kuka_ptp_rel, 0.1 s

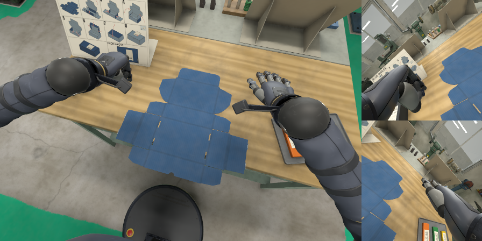R joints 47 48 -44 120 36 -86 43, 548 -220 1073, 11 -7 -99, 99 10 10, 30, tips 55 104 74, 27 143 97, 4 153 102, -17 145 97, -40 122 85. L joints 51 51 -51 127 33 -86 60, 528 198 1084, 17 0 -99, -99 -1 -17, 0, tips 21 -44 81, 18 -48 124, 6 -44 74, -10 -40 66, -22 -39 60. Torso joints 790. Base. Camera 254 -60 1527, 37 11 -92, 28 -96 -1

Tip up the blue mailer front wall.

R: PTP_REL {A1 0.04, A2 -0.63, A3 0.93, A4 -2.76, A5 1.52, A6 0.13, A7 -4.94}
R: GRIP(30.0)
